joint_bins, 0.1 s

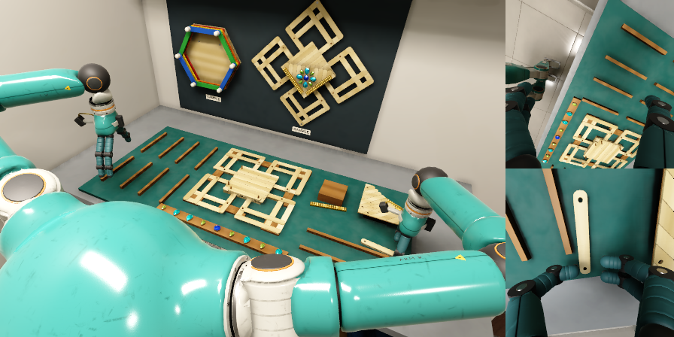R joints 85 97 -71 93 99 -75 27, 488 -477 837, 2 0 -100, 98 -17 2, 27, tips 0 -22 129, 12 22 130, -12 22 130. L joints 122 105 -81 124 -70 92 66, 392 338 983, 1 0 -100, 94 33 1, 126, tips 0 88 138, 12 -86 139, -12 -87 139. Torso joints 395. Base. Camera -162 -289 1507, 75 28 -60, 36 -93 2

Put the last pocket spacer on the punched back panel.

126 129 128 130 128 130 129 55 128 128 128 128 128 128 128 128 128 128 128 128 128 128 128 128 255 128 128 128 128 128 128 128 128 128 128 128 128 128
